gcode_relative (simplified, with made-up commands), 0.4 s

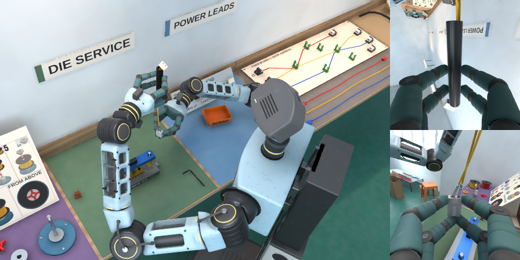R 424 -6 248, 1 99 -15, 99 1 17, 16, tips 19 -16 130, 19 16 131, -19 7 130, -19 -4 130. L 431 5 486, -1 -100 0, 100 -1 0, 16, tips 19 16 131, 19 -17 131, -19 -17 131, -19 16 131. Base. Camera 15 743 1284, 23 -60 -76, -89 -45 9

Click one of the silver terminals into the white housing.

T1 G91 G1 X1.5 Y-0.7 Z4.0 A4.6 B3.5 C0.3 S1.3
T2 G91 G1 X0.0 Y0.0 Z0.0 A0.0 B0.0 C0.0 S1.5
